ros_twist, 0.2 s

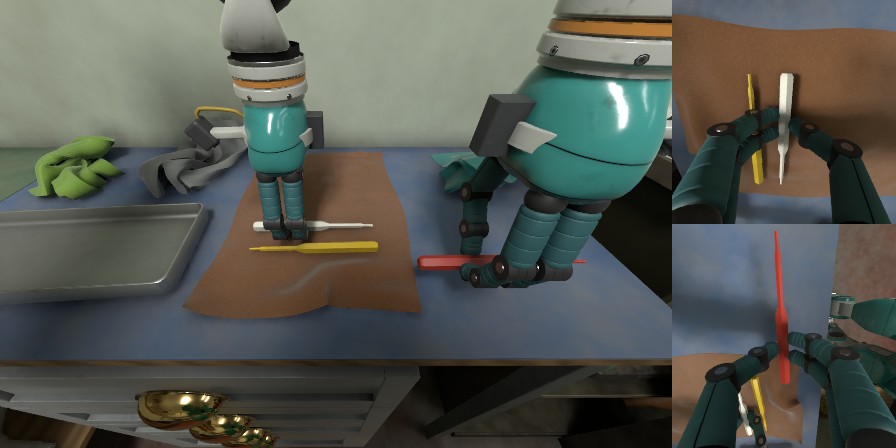R 330 -131 879, 0 0 -100, -100 0 0, 8, tips 0 -14 146, 12 11 146, -12 12 147. L 419 53 842, 1 -1 -100, 100 0 1, 9, tips 0 13 145, 12 -13 146, -12 -12 146. Base. Head 0 43. Camera 191 0 1049, 73 0 -68, 0 -100 0

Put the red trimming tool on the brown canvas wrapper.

right_twist: {linear: {x: 0.000, y: 0.000, z: 0.000}, angular: {x: 0.00, y: 0.00, z: 0.00}}
right_gripper: {position: 0.000}
right_thumb: {thumb_x: 0.000, thumb_y: 0.000, thumb_z: 0.000}
right_index: {index_x: 0.000, index_y: 0.000, index_z: 0.000}
right_middle: {middle_x: 0.000, middle_y: 0.000, middle_z: 0.000}
left_twist: {linear: {x: 0.000, y: 0.000, z: 0.000}, angular: {x: 0.00, y: 0.00, z: 0.00}}
left_gripper: {position: 0.000}
left_thumb: {thumb_x: 0.000, thumb_y: 0.043, thumb_z: 0.018}
left_index: {index_x: 0.000, index_y: -0.026, index_z: 0.008}
left_middle: {middle_x: 0.000, middle_y: -0.028, middle_z: 0.009}
cmd_vel: {linear: {x: 0.000, y: 0.000}, angular: {z: 0.00}}
head: {pan: 0.00, tilt: 0.00}
